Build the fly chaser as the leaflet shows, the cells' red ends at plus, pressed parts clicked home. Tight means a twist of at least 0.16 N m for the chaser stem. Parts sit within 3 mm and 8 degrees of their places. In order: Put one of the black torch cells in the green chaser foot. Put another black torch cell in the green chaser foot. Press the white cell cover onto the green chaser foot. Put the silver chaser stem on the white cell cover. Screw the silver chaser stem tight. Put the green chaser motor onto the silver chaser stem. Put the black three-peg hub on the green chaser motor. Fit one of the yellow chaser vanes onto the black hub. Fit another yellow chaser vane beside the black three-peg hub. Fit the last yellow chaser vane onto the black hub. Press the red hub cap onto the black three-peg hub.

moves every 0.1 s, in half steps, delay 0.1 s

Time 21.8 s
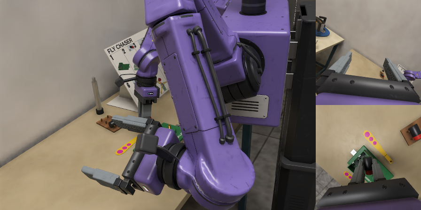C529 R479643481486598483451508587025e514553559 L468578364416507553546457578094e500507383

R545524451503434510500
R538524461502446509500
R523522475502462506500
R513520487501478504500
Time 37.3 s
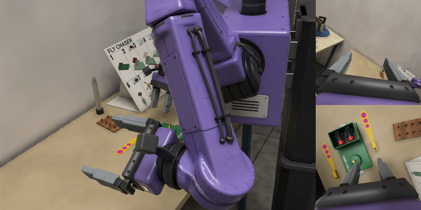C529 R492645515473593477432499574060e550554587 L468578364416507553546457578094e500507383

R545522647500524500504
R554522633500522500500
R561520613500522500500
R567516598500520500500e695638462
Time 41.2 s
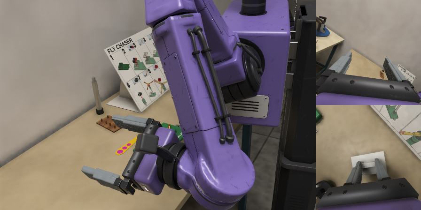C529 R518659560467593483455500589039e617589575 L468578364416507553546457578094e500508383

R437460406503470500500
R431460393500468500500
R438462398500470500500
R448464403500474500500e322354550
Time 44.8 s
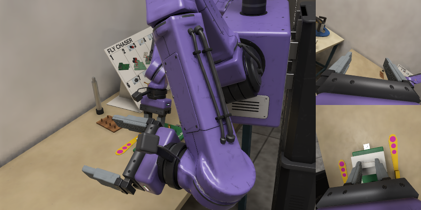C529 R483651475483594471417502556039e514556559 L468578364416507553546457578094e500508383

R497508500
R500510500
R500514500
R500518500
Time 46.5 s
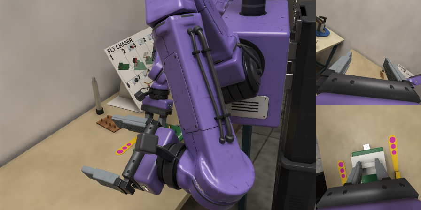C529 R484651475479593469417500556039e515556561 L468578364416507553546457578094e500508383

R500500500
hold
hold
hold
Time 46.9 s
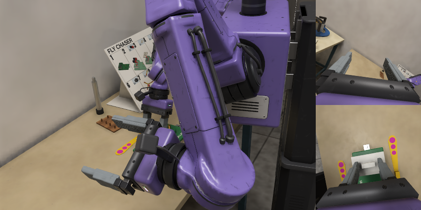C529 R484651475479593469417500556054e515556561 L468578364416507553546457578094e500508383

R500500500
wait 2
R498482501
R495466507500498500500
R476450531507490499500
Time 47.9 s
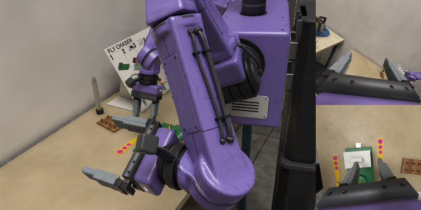C529 R473639488483595475410495542054e521547565 L468578364416507553546457578094e500508383

R413438604520464496497
R411434603520466496500
R410430601520466496500
R409434603517466496500
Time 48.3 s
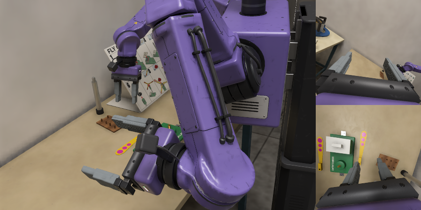C529 R457627506490598484403493522051e523544565 L468578364416507553546457578094e500508383

R408440605517466496500
R411454611516468494500
R410466614516470494500
R413478614515472496500
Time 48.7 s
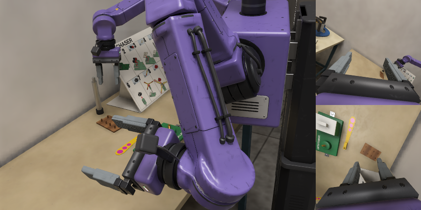C529 R443619523495599491400495504051e521543562 L468578364416507553545457578094e500508383

R417486609513472494500
R428494597512476495500
R441502579510482497500
R460510555507488499500
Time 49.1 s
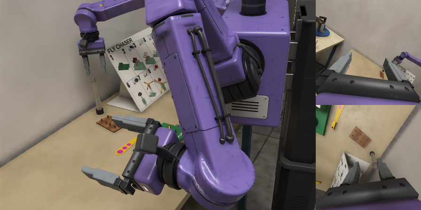C529 R429616541500600497401499488051e513548554 L468578364416507553545457578094e500508383

R476514533506492500500
R489514517
R495508507503498500500
hold
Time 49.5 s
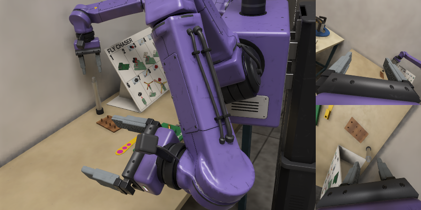C529 R425618547500600499401500483051e508554548 L468578364416507553545457578094e500508383

hold
R500500500
R500502500
R500516500
R500536500
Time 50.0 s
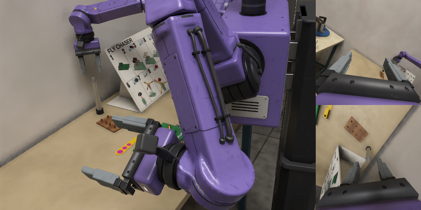C529 R425619547500600500401500483051e508554548 L468578364416507553546457578094e500508383

R500558500
R501572502
R501576502
R500572500
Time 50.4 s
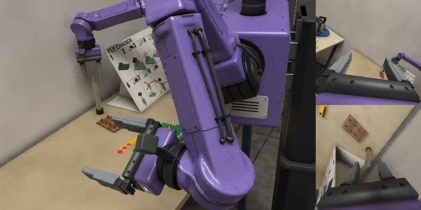C529 R425629547500600500401500483051e507560549 L468579364416507553546457578094e500508383

R500558500
R500542500
R500524500
hold
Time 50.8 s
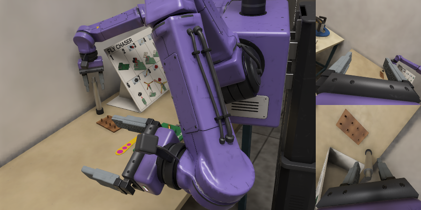C529 R425639547500600500401500483051e506565548 L468579364416507553546457578094e500508383

hold
R500500500501500502460
R500500500500500500460
R500500500500500500464
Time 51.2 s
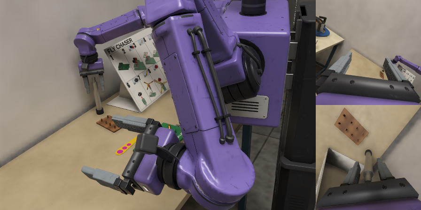C529 R425639547500600500401500483023e507565548 L468578364416507553546457578094e500508383

hold
hold
hold
R503484495500496500500
R507470484500488500500
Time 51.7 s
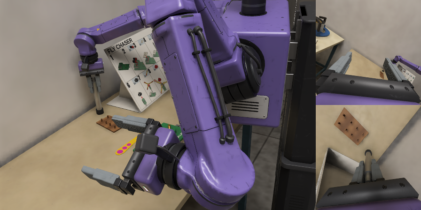C529 R425639547500600500401500483021e506565548 L468578364416507553546457578094e500508383

R520456455500472500500
R535452424500454500500
R551448399500440500500
R567446389499432498500
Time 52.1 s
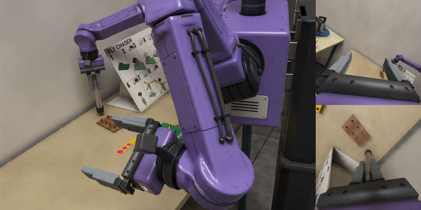C529 R429632538499600500407500464021e510555552 L468578364416507553546457578094e500508383

R583442394500430497500
R596442406500430497500e541426523
R616448429499430498500e554428536
R629456449499430498500e564438548
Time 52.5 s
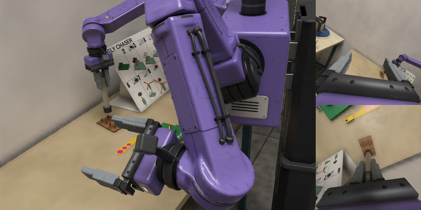C529 R443622520499600501429500429021e517542557 L468579364416507553546457578094e500507383

R641468463499430498500
R645480467500430497500
R644494460500432497500
R639506451500434497500
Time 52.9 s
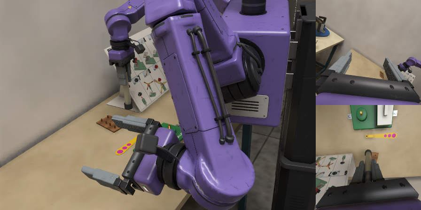C529 R467617513499600500465500406021e529535566 L468578364416507553546457578094e500507383

R629514439500438497500
R615518435500440497500
R596522438500448497500
R574524446499458498500
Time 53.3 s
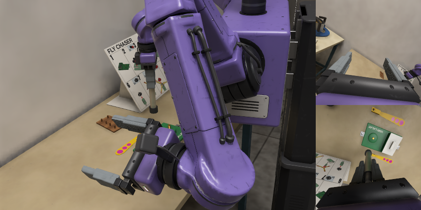C529 R490620503499600501502501400021e532533567 L468578364416507553546457578094e500507383

R548526460499472498500
R528526477499482498500
R512518490
hold
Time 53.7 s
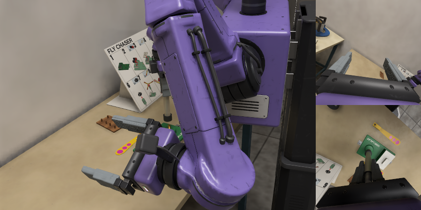C529 R498624496500600500519500402021e529534565 L468579364416507553546457578094e500507383

hold
hold
hold
R497504500
R497508500
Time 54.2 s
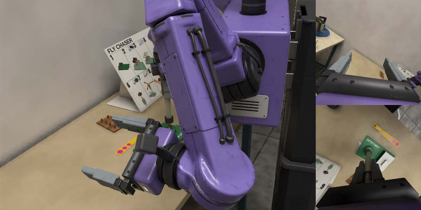C529 R498625496500600500520500402021e529534565 L468578364416507553546457578094e500507383

R497510500
R497512500
R500512500
R500512500
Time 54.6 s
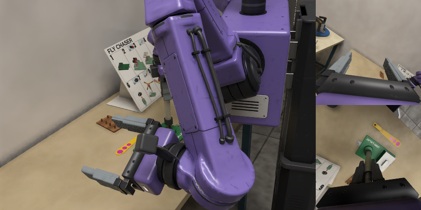C529 R497627496500600500520500402021e528535565 L468578364416507553546457578094e500507383

R500510500
R500510500
R500512500
R500512500
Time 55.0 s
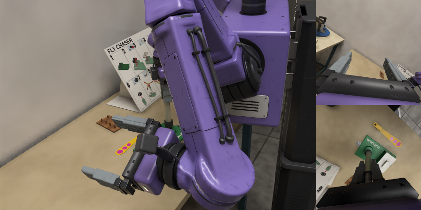C529 R498629496500600500520500402021e527536565 L468578364416507553546457578094e500507383

R500512500
R500510500
hold
R500500500
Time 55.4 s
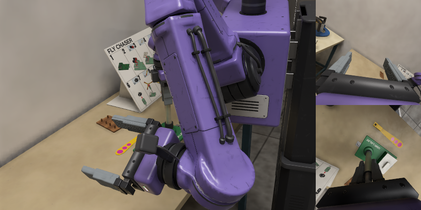C529 R498631496500600500520500402021e526537565 L468578364416507553546457578094e500507383

hold
hold
hold
hold
hold
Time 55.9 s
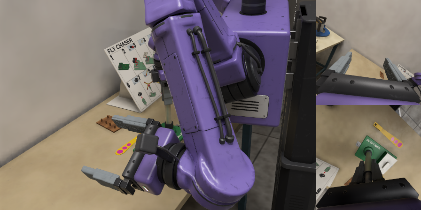C529 R498631496500600500520500402021e526537565 L468578364416507553546457578094e500507383

R497500500500508500504
R497500500500548500500
R497500500501592502500
R497500500501626502500
R497500500501638502500
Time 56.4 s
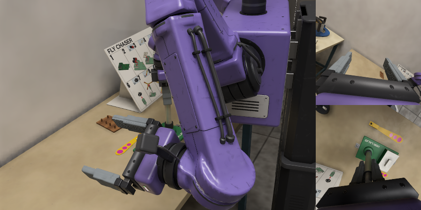C529 R498631496500600500486500401021e526538565 L468578364416507553546457578094e500507383

R497500500501640502500
R497500500501640502500
R496500498500640500500
R496500498500640500500
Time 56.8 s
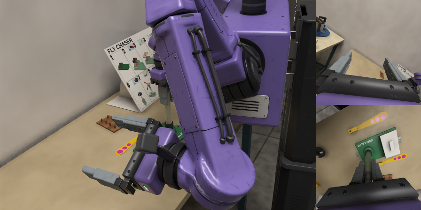C529 R498631496500600500423500436021e526539566 L468578364416507553546457578094e500507383

R496500498500642500500
R496500498500642500500
R496500498500642500500
R496500498500640500500
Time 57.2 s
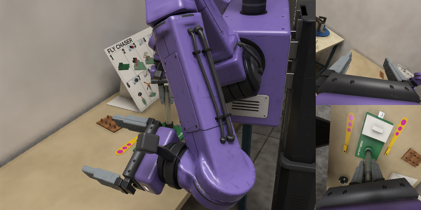C529 R498631496500600500404500527021e526542567 L468578364416507553546457578094e500507383

R496500498500640500500
R497500500501640502500
R497500500501640502500
R497500500500642500500
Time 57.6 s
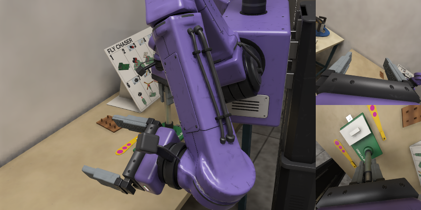C529 R498631496500600500457500590021e525545569 L468578364416507553546457578094e500507383

R497500500500642500500
R497500500500642500500
R497500500500640500500
R497500500500640500500
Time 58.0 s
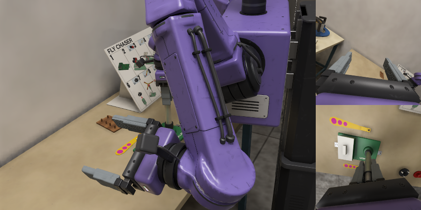C529 R498631496500600500541500591021e525548570 L468578364416507553546457578094e500507383

R497500500500640500500
R497500500500642500500
R497500500500642500500
R497500500500634500500
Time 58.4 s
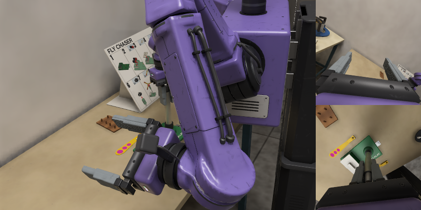C529 R498631496500600500596500529021e525552572 L468578364416507553546457578094e500507383

R497500500500592500500
R497500500500548500500
hold
hold
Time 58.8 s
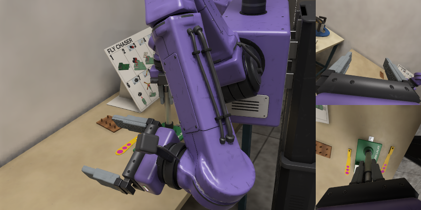C529 R498631496500600500598500479021e525555572 L468578364416507553546457578094e500507383

hold
R497500500500450500510
R497500500500400500508
R497500500500364500500
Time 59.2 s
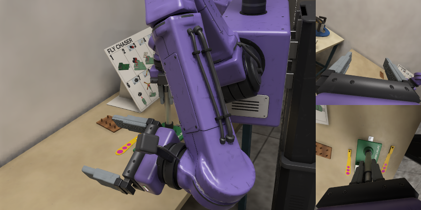C529 R498631496500600500600500493030e525553572 L468578364416507553546457578094e500507383

R500500500500356500500
R500500500500354500500
R503500500500354500500
R500498500500354500500
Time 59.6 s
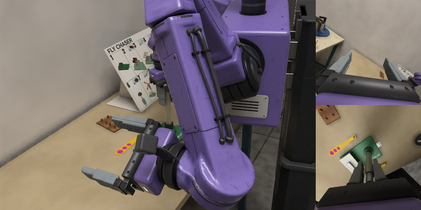C529 R497631496500600500577500564029e525550571 L468579364416507553546457578094e500507383

R500498500500354500500
R500498500500354500500
R500500500500354500500
R500500500500354500500
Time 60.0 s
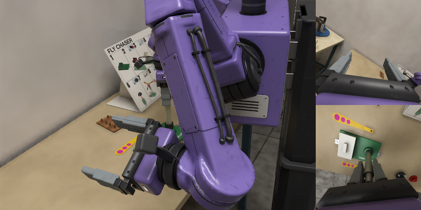C529 R497631496500600500498500600029e525546569 L468579364416507553546457578094e500507383

R500500500500354500500
R500500500500354500500
R500500500500352500500
R500500500500354500500
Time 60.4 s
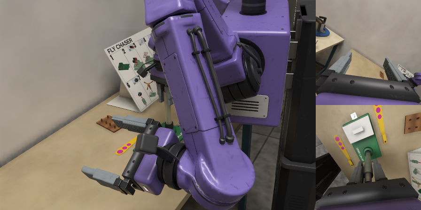C529 R497631496500600500415500552029e525542567 L468578364416507553546457578094e500507383

R500500500500354500500
R500500500502354499500
R501500502502354499500
R500500500500354500500
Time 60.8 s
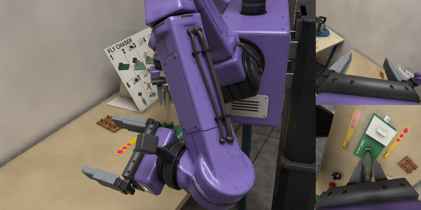C529 R497631496500600500406500466029e526539566 L468578364416507553546457578094e500507383

R500500500499354498500
R500498500500354500500
R498498501500354500500
R500500500500352500500
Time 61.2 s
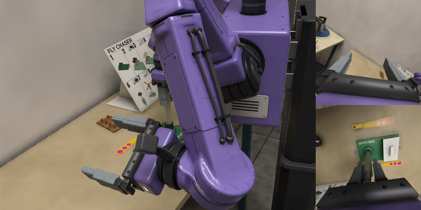C529 R497631496500600500458500409029e526538565 L468578364416507553546457578094e500507383

R500500500502370499493
R500500500502452499500
R500500500500548500493
R500500500500616500500
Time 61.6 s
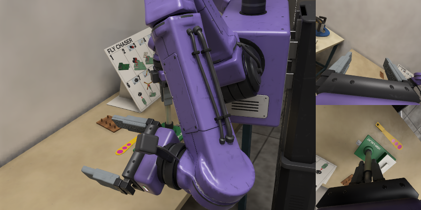C529 R497631496500600500529500404022e526536564 L468578364416507553546457578094e500507383

R500500500500642500493
R502500499500646500500
R502500499500646500504
R500500497500646500500
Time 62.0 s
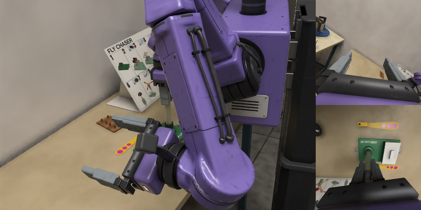C529 R497631496500600500445500417021e526539566 L468578364416507553546457578094e500507383

R500500497500646500500
R499500496500646500500
R499500496500646500500
R498500494500646500500
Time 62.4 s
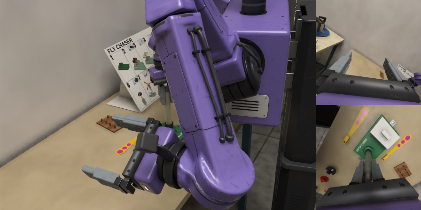C529 R498631497500600500402500480021e526540567 L468578364416507553546457578094e500507383

R496500495500646500500
R496500495500646500500
R495500497500648500500
R495500497500648500500
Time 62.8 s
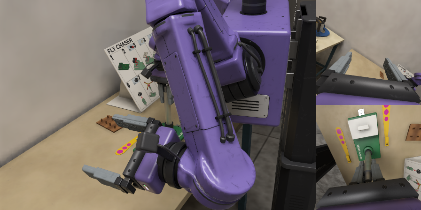C529 R498631496500600500430500572021e526544568 L468578364416507553546457578094e500507383

R495500497500648500500
R493500498500646500500
R493500498500646500500
R492500499500646500500
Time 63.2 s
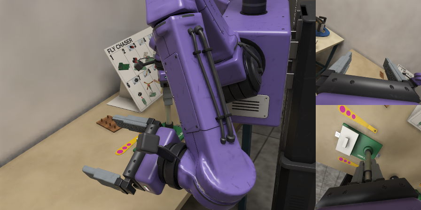C529 R498631496500600500513500599021e525547570 L468578364416507553546457578094e500507383

R493500501500646500500
R493500501500648500500
R494500502500648500500
R494500502500648500500
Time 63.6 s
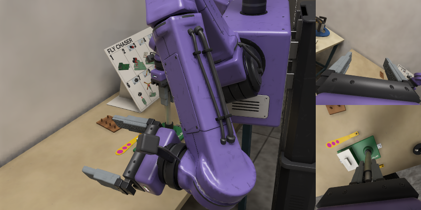C529 R498631496500600500579500561021e525550571 L468578364416507553546457578094e500507383

R494500502500638500500
R495500504500596500500
R497500503500550500500
hold
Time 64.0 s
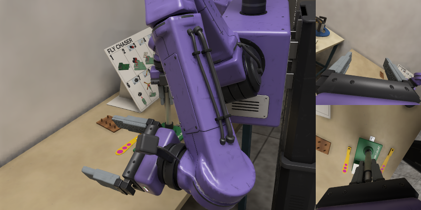C529 R498631496500600500598500481021e525555572 L468578364416507553546457578094e500507383

hold
hold
R500500500
hold
hold
